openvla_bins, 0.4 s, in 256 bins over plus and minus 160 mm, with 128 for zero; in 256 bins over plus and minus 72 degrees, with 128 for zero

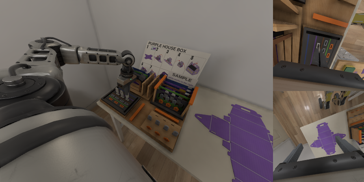R 437 94 -15, 0 71 71, -73 -48 48, 110. L -57 10 554, -7 77 63, -58 48 -65, 2. Base. Head 43 45. Camera 483, 0 -71 -71

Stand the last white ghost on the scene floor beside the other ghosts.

128 128 128 128 128 128 255 130 127 130 128 128 128 0 128 128 128 128 128
